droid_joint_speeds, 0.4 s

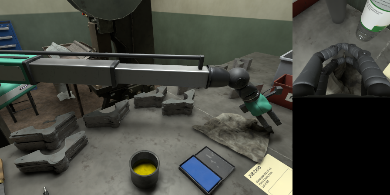R joints -1 303 303 -2 -46 92, 1307 13 807, 69 -1 -72, -2 -100 0, 0, tips 18 -3 147, 18 6 149, -18 17 145, -18 2 144. Torso joints 655. Camera 899 -538 1220, -12 85 -52, 99 14 -1

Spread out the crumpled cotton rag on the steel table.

[0.00, 0.005, 0.005, 0.00, -0.03, -0.01, 1.00, 0.000, -0.006, 0.004, 0.000, 0.005, 0.005, 0.000, 0.002, 0.004, 0.000, -0.006, 0.005, 0.000]
